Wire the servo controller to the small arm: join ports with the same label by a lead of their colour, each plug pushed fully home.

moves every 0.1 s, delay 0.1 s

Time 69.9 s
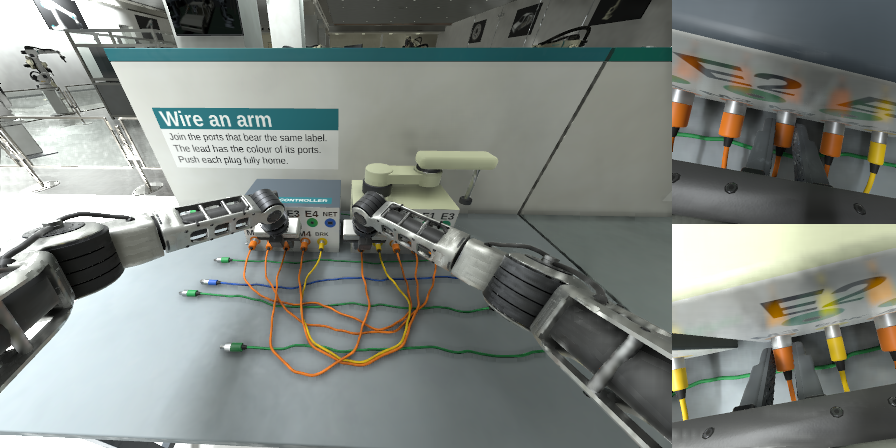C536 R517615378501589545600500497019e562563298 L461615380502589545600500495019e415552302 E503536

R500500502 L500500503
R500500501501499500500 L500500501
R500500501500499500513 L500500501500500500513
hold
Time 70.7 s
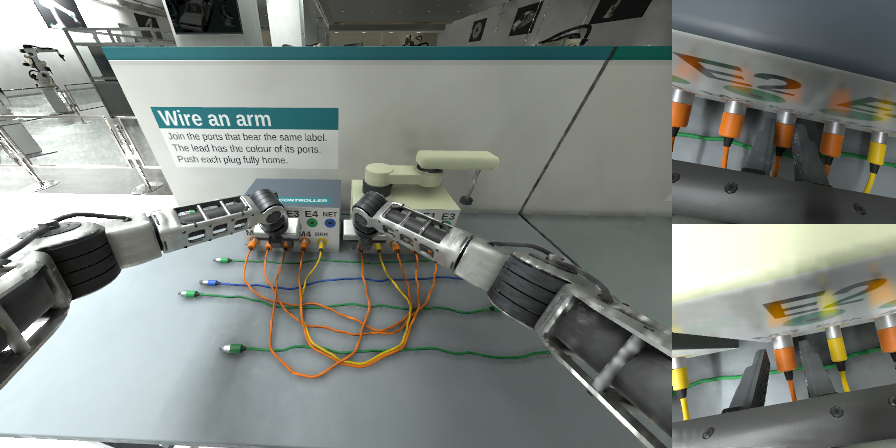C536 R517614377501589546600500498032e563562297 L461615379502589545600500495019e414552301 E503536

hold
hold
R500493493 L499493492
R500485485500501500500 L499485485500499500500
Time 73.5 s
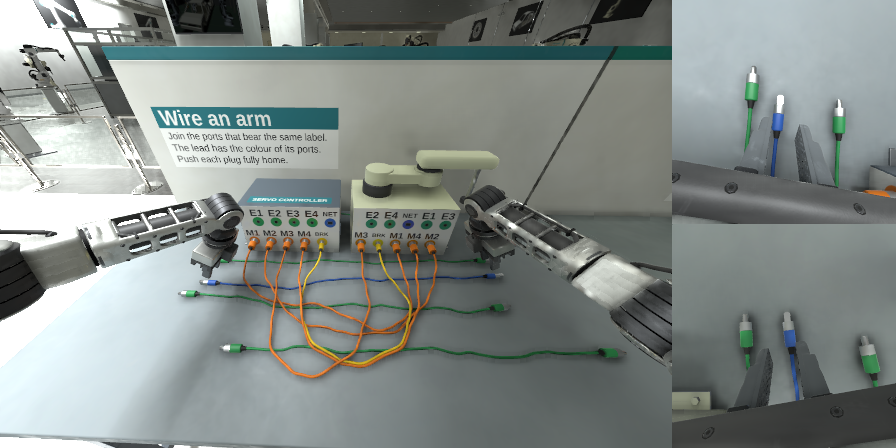C536 R604613357545589505510500401026e595562284 L415613352455589506514500599026e397551292 E503536

R509504499500505500500 L495502497500495500500
R503501500 L498501499
hold
hold
R500506500 L500506500500500500500
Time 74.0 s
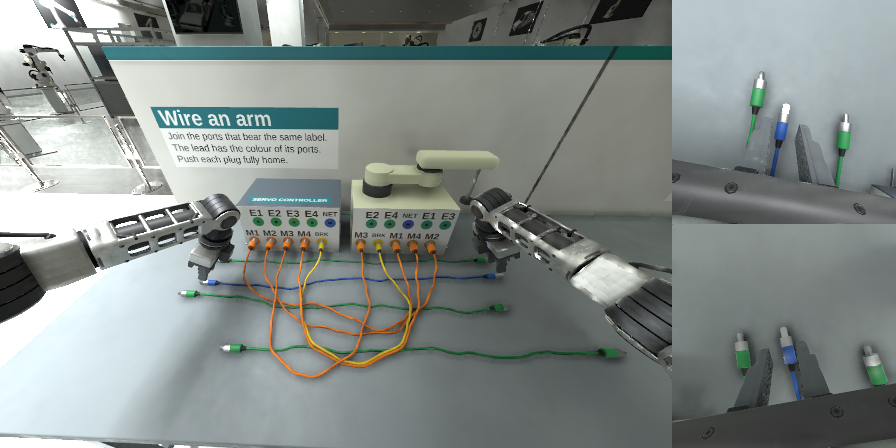C536 R608614356545589502504500400026e595562284 L413614351455589503507500600026e397552291 E503536

R500512500 L500512500500499500500
R500517499 L499517501
R501518499 L499518502500499500500
R501515499 L500515501e504503502
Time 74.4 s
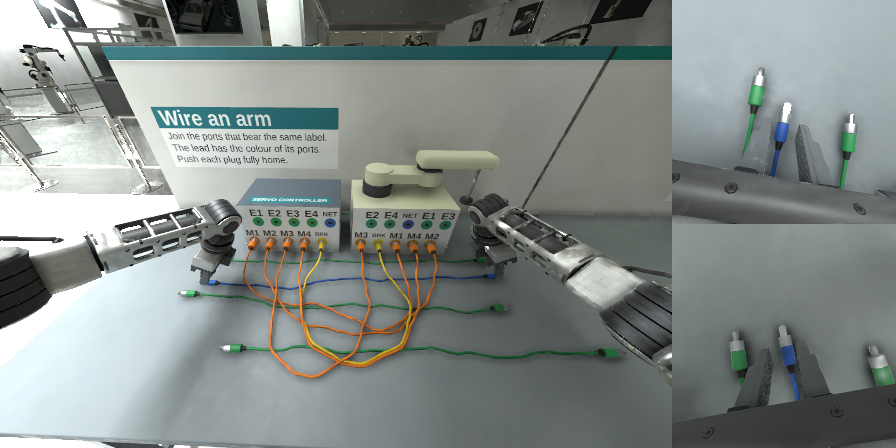C536 R608619356545589502504500400026e593564284 L413619351455589503506500600026e398554291 E503536

R501511499 L500511501
R500507500 L500506500
L500504500
R499501500
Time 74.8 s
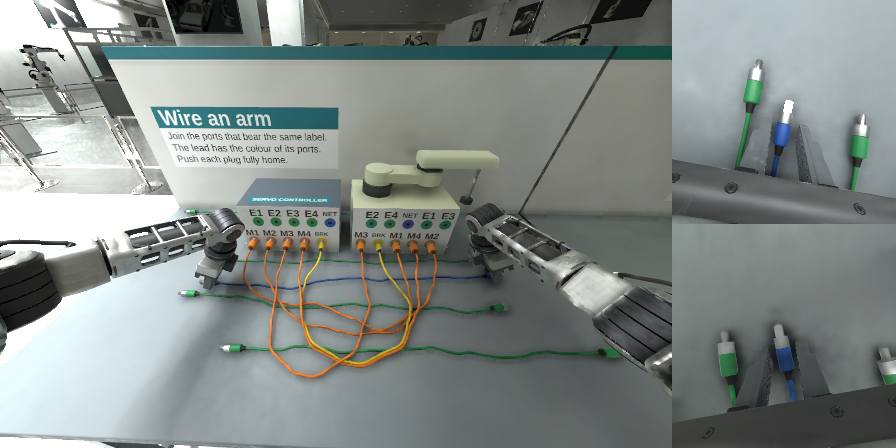C536 R608624356545589502504500400026e592565284 L413624351454589502505500600026e399555292 E503536

hold
hold
R501500500500500500474 L500500500500500500474
hold
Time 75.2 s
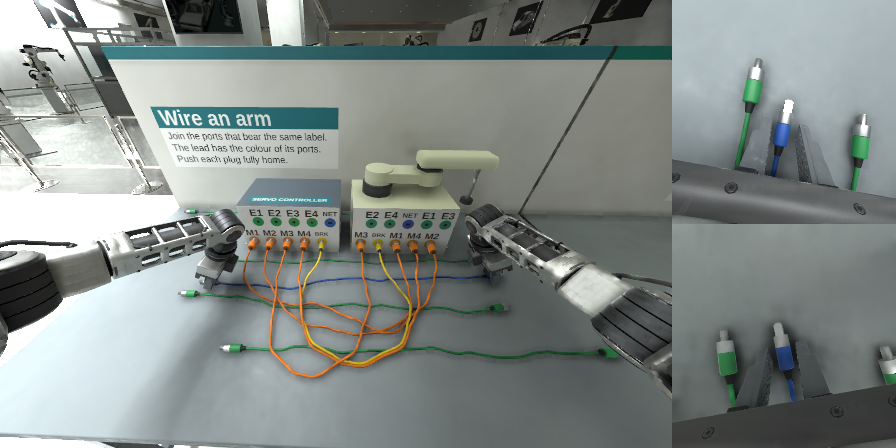C536 R608624356545589502504500400026e592566284 L413624352455589503506500600026e400556292 E503536

hold
hold
hold
hold
R499489499e506494499 L500489499
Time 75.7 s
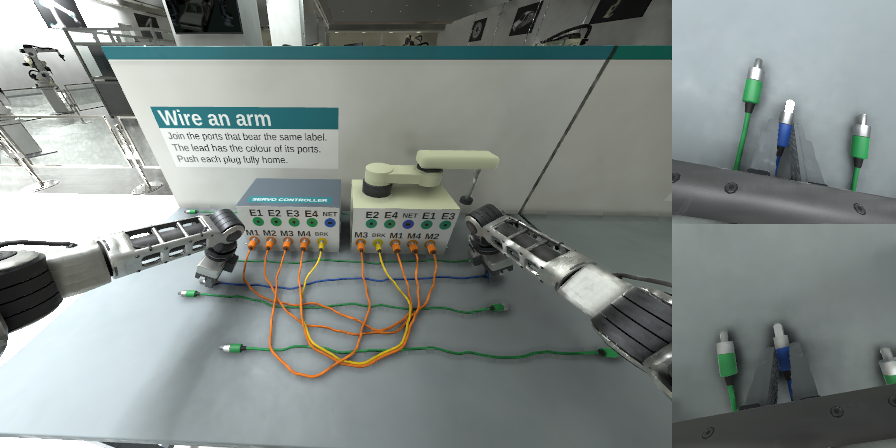C536 R608624356545589502504500400013e592566284 L413624352455589503506500600013e400556292 E503536

R499479498501499501500e513490495 L501478499501501499500
R498476498505495505500 L504473501505504495500
R496479498509492509500 L506473502508508491500
R494479498510490511500 L510473503510511489500
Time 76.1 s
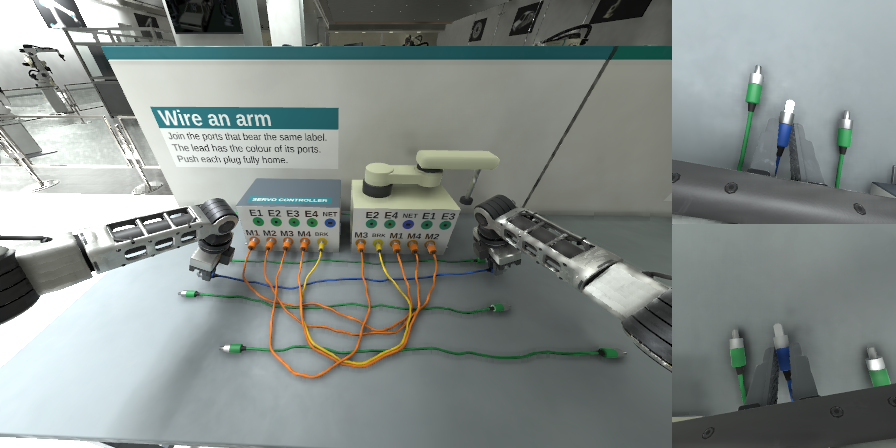C536 R608616355541591509509506401013e598563281 L414616352459591509510495599013e396553290 E503536

R492478498511489511500 L513473503511511488500
R490479497511489511500 L516475502511511488500
R489480496511490512500 L519476502510511488500
R488480496511490512500 L522479502510511489500
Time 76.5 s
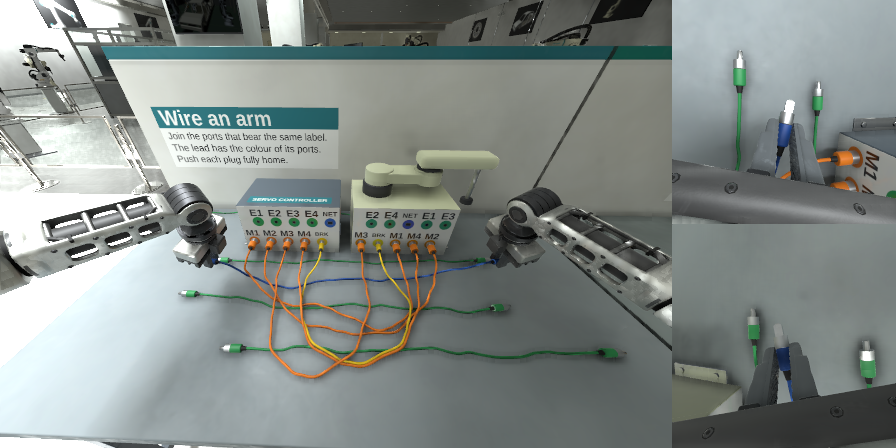C536 R604607354522593530522525406013e609562270 L420604353479593529524476594013e386548282 E503536

R486480496511489512500 L526482502511511489500
R483482496511489511500 L529486501511511488500
R481484496511490511500 L530488501511511488500e492498489
R478486497511490512500 L531491501510511488500e494497492
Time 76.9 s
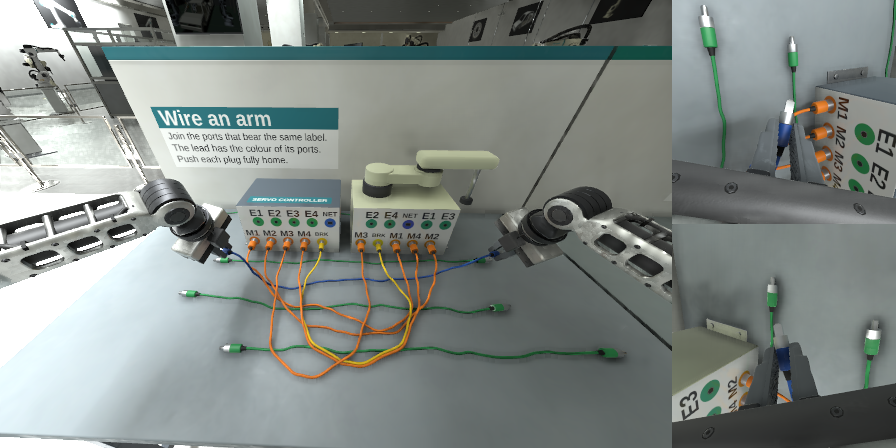C536 R597598352501588547531545416013e616560259 L432596353501589546533456584013e382547276 E503536

R476488497511490512500 L533493501510511488500
R475491498511489512500 L533494501511511488500
R474493499511489512500 L532494501511511488500
R474494499511490511500e504499487 L532495500511511488500
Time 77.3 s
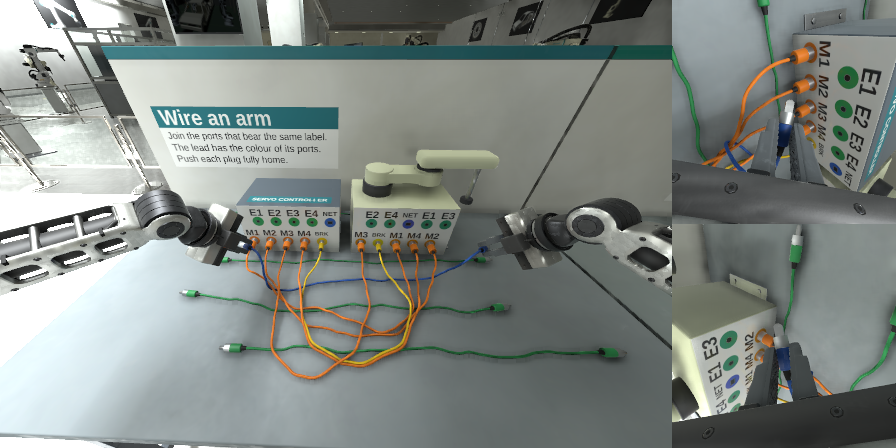C536 R587593351478577559533563430013e620559251 L446593354525578557536438569013e380547273 E503536

R474495498511490511500 L532497500511511488500
R474496498511489511500 L532497500511511488500
R473497499511489512500 L533497499511511488500
R473497499511489512500 L533497499511511489500
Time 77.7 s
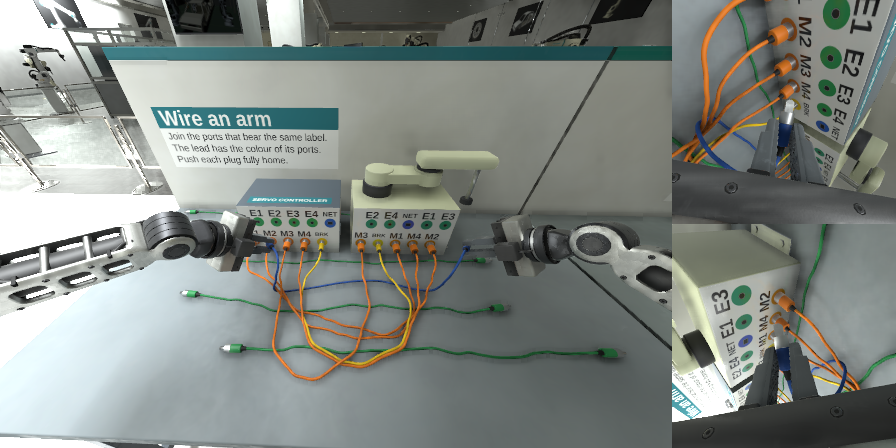C536 R575591351456561566531579448013e621560246 L460592354547562563534421552013e380551272 E503536

R473497499511490511500 L533497499510511489500
R473497499511490511500 L532497499510511488500
R474498499511489512500 L531497498511511488500
R475499501512489512500 L531497499511510488500
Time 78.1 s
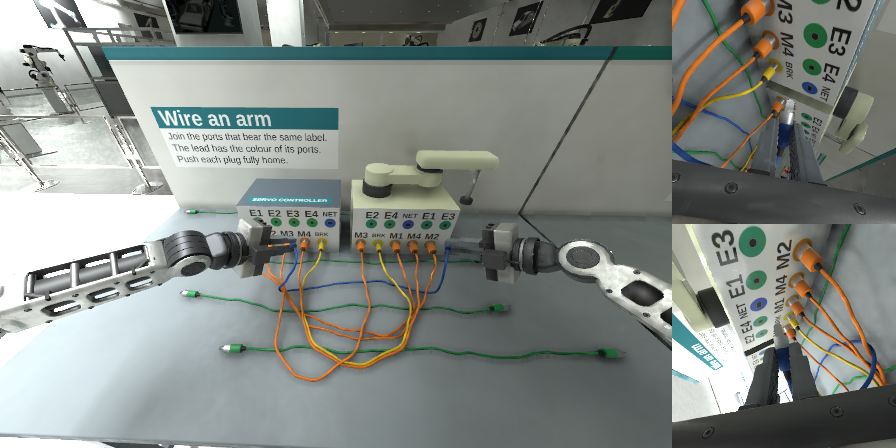C536 R563590350437540566523591466013e618567245 L474591353567542561526409533013e382557273 E503536

R475499503512490511500 L531498501511510488500
R477501506511490511500 L530500504511511488500
R480503510511489511500 L527502509511511488500e520491529
R485505514511489511500 L522504515510511488500e525494530
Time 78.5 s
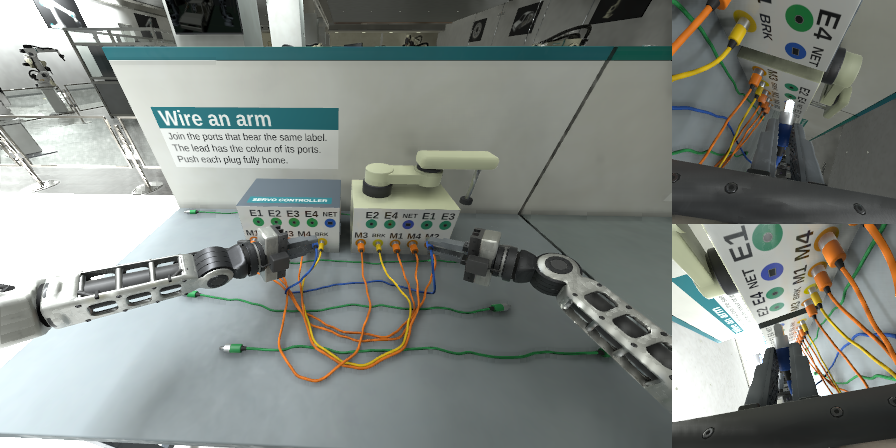C536 R553590352422517560510598485013e608582247 L487590354582518554513402514013e388559279 E503536

R489506516511490510500 L517507518510510489500e529501527
R493509519508493507500 L510509521507507493500e528505522
R497510521504497504500 L505511522504504496500e525506517
R499509518 L502509519
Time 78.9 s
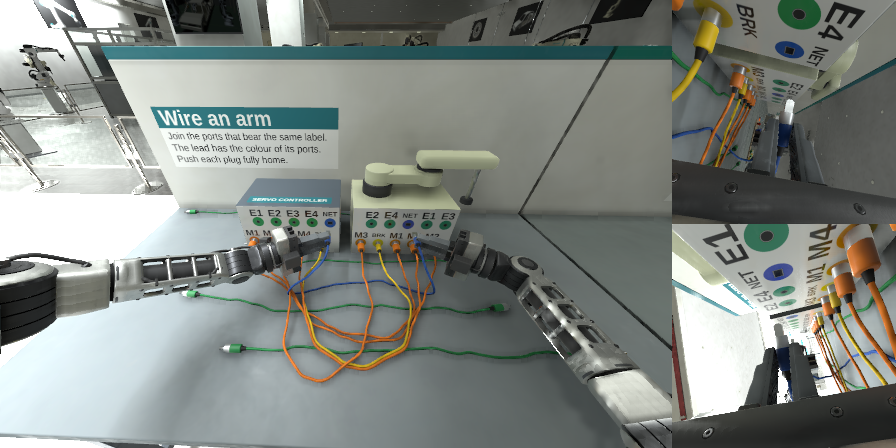C536 R549593360413498550498600500013e594589259 L494594362590501544501400501013e399558291 E503536

R500507513 L501506513
R501504506 L500503507
R501502502
hold
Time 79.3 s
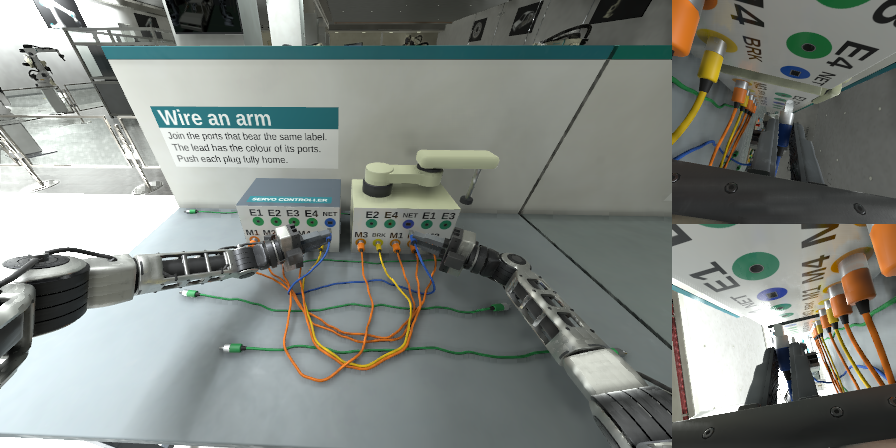C536 R549596365413498550498600500013e590588266 L494596367590500544500400500013e406559294 E503536

L500500500
hold
B505500500
B512500500
B513500500
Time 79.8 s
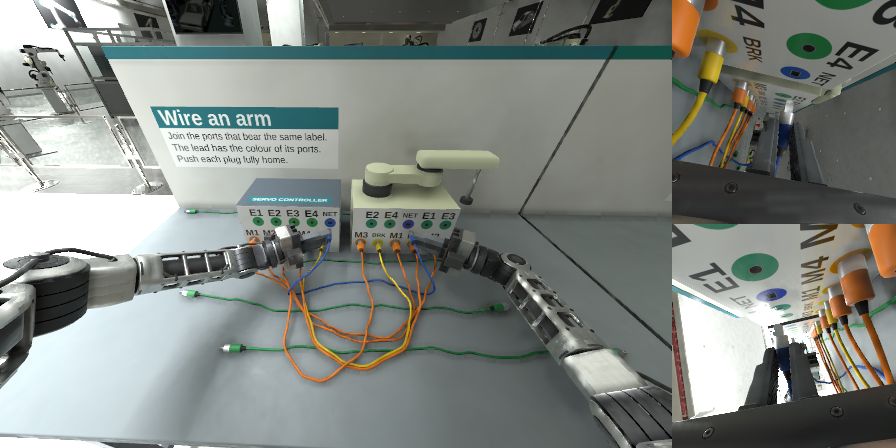C536 R549596365414498550498600500013e590588266 L494596367590500544500400500013e406560295 E503536

hold
R500499499501499500500
hold
R500500500500500500500
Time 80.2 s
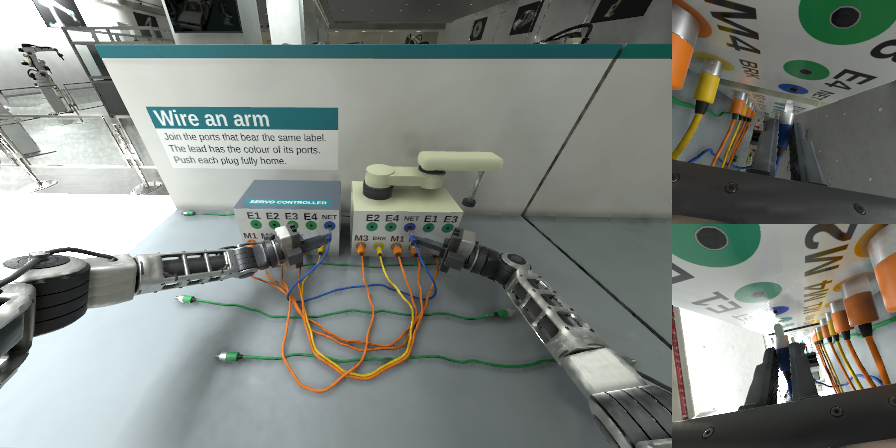C536 R549596365413498550498600500013e590588266 L494596367590500544500400500013e406560295 E503536

hold
R500499500
hold
hold
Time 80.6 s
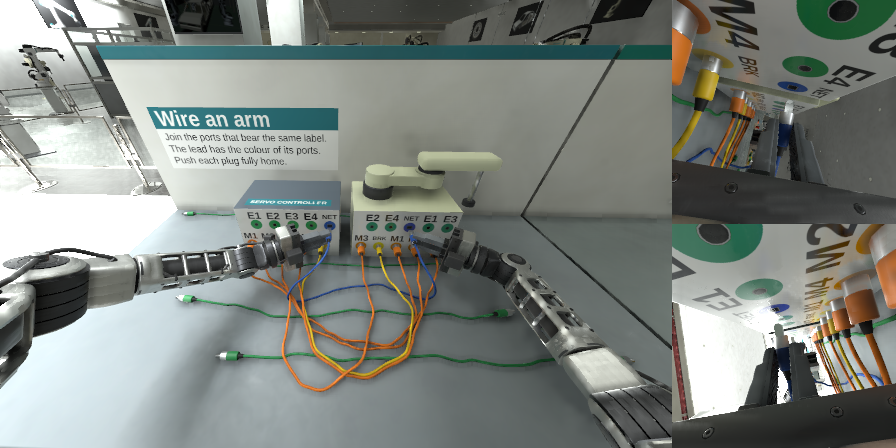C536 R549596365413498550498600500013e590588266 L494596367590500544500400500013e406560295 E503536

hold
R501500505500500499500 L501500505499500501500
R501500510 L501500509499500502500
R501500509 L501500508499500502500
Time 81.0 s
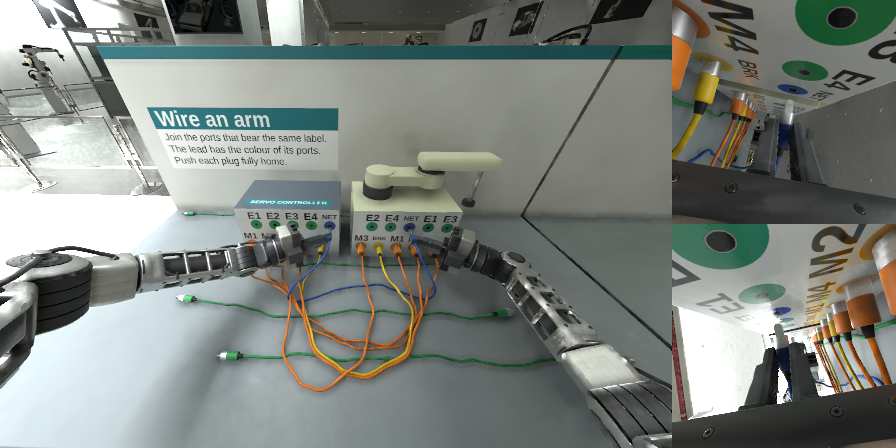C536 R550596366413499550499600500013e589588267 L494596368590501544501400501013e406559295 E503536

R500501506500501499500 L500501505
hold
hold
hold
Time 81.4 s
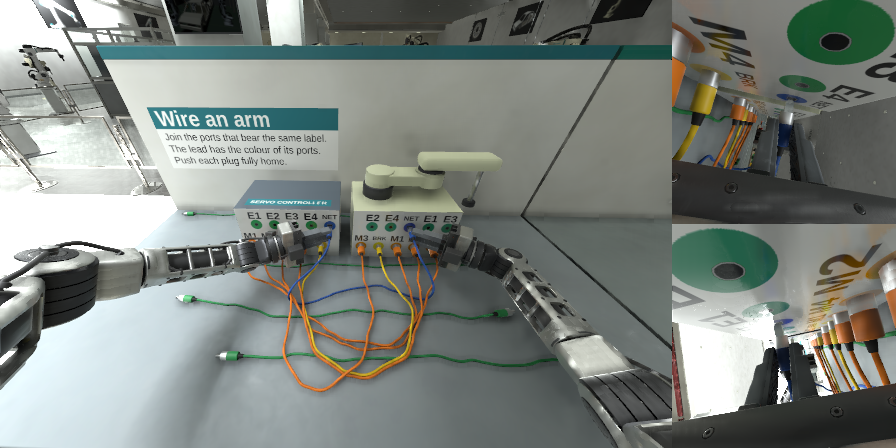C536 R550596368414499550499600500013e588586270 L494596370590503544502400501013e408558296 E503536

hold
R501500500
hold
R501500501 L500499502
R500500503500500501500 L500499504
R500500504 L500499504
R500500505 L500500504
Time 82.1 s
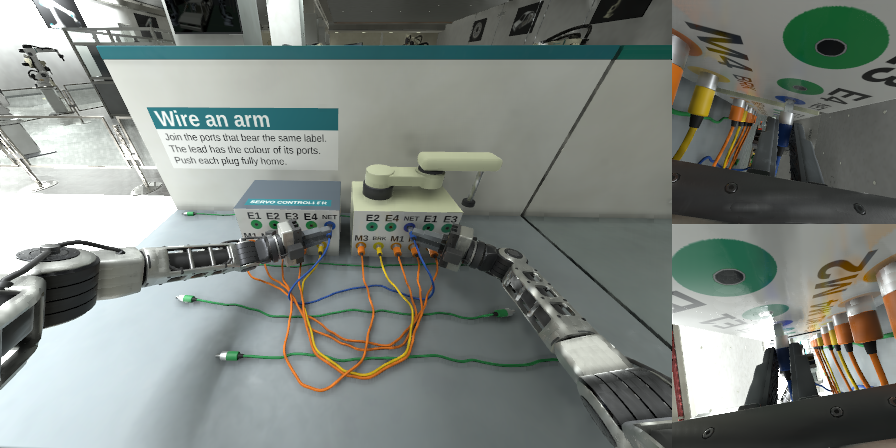C536 R550596369413499550499600500013e588586271 L494596371590503544502400501013e408558297 E503536

R501500505 L500500504
R501500505 L500500505
L500500504
hold
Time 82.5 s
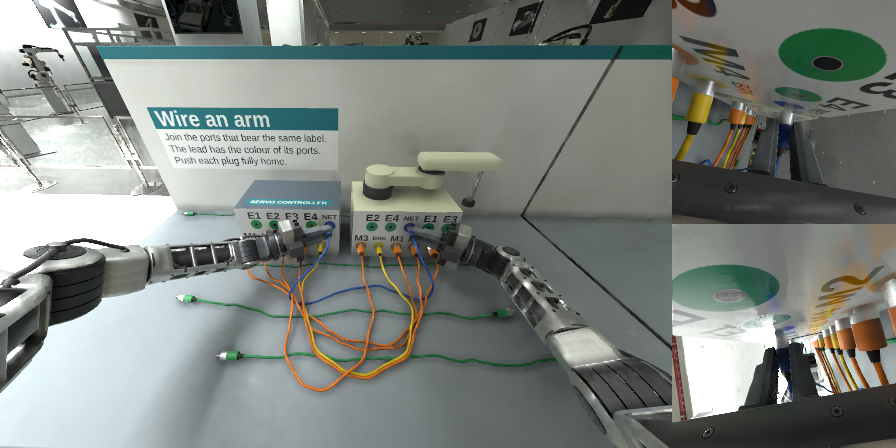C536 R550596371413499550499600500013e587585273 L494596372590503543502400501013e410558298 E503536

hold
hold
R501500503 L500500503
R501500507 L500501507
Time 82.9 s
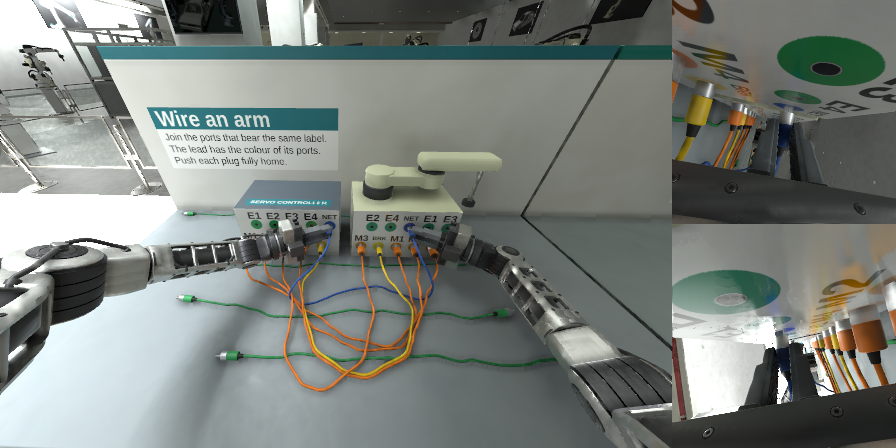C536 R550596371413499550499600500013e586585273 L494596373590503543502400502013e410558298 E503536

R502500511 L499501511
R502500511 L499501511
R502500510 L499501509
hold
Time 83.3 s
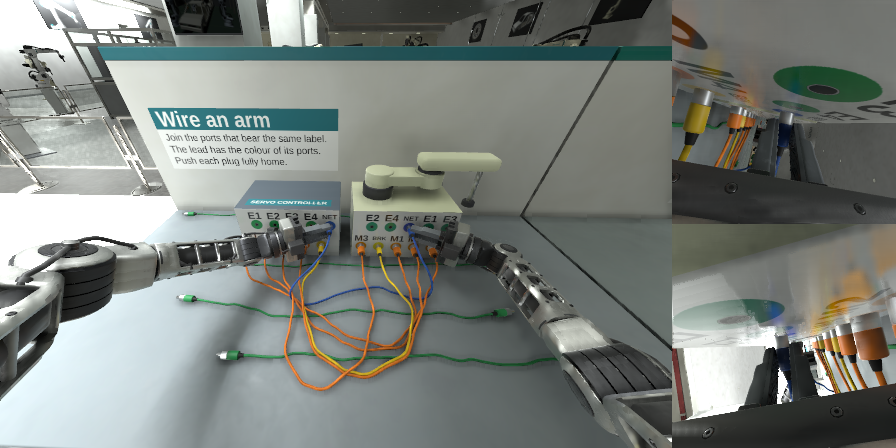C536 R550596373413499548499600500013e585583277 L494596375591502542502400501013e412558300 E503536

hold
hold
hold
hold
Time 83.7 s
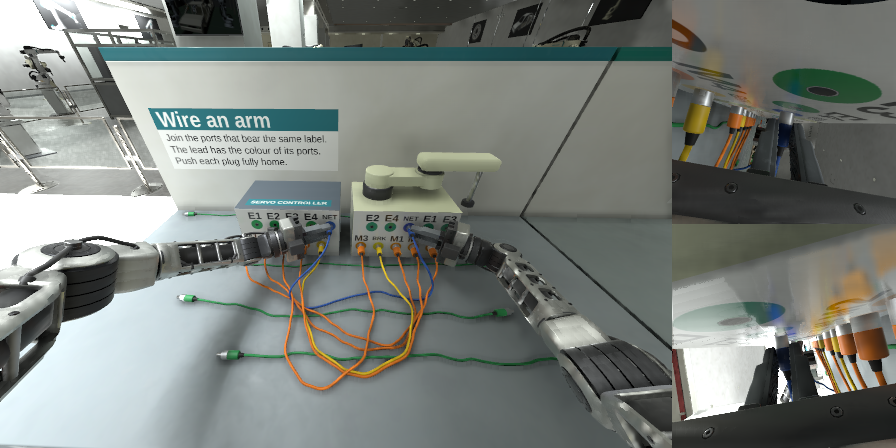C536 R550596373412499548499600500013e585582278 L494596375591502542502400501013e413558300 E503536

hold
hold
hold
hold
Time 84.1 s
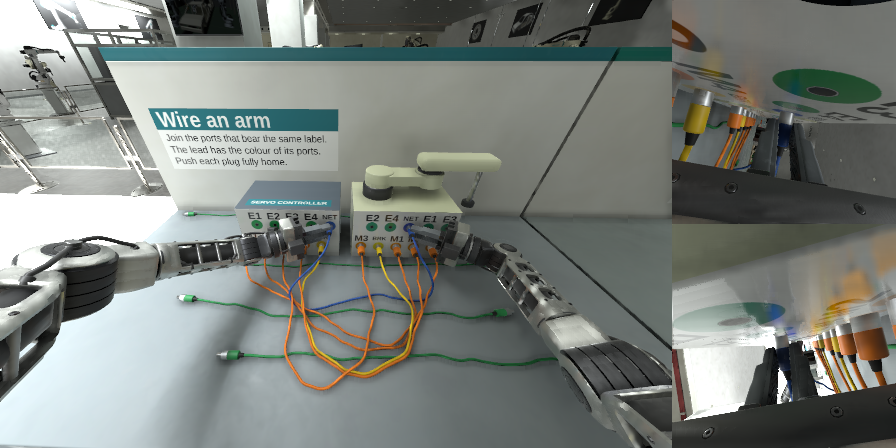C536 R550596373412499548499600500013e585582278 L494596375591502542502400501013e413558300 E503536

hold
R501500507 L500500506
R500500503 L500500503
R500500502500502499500 L500500501500499500500
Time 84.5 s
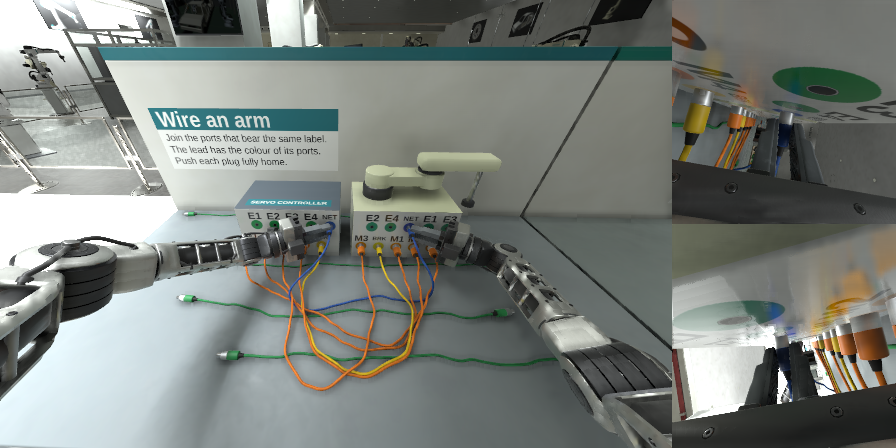C536 R550596372413499549499600500013e585583277 L494596374591503542502400501013e412558299 E503536

R501500501500500499513 L500501501500501500513
hold
R500500500
L500500499
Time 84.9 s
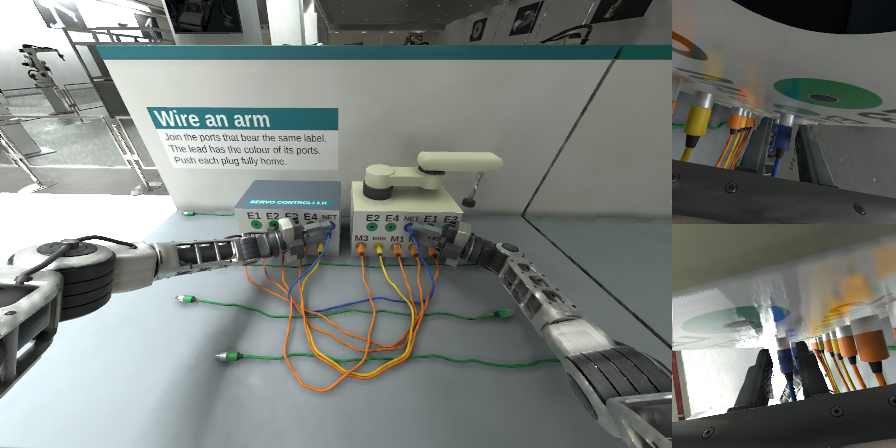C536 R550596372413499549500600500026e586583275 L494596374591503541502400501026e412558298 E503536

hold
hold
hold
R507500492 L492499492
R515501484499500500500 L484499485499499501500
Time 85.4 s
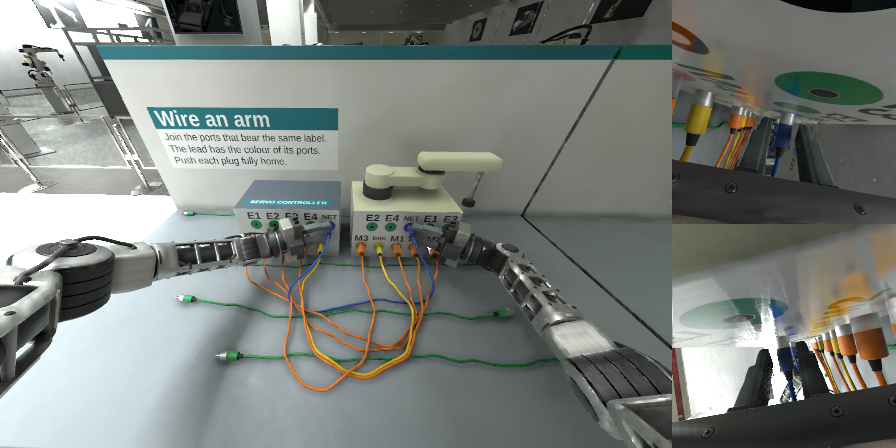C536 R550596372413499549500600500026e586583275 L494596374591503542502400501026e412558298 E503536

R521502481497502497500 L476501481497497503500
R522502482495505493500 L473502481495495507500
R520504486492507490500 L473503485493493510500
R517505491490509488509 L476504490492491512509
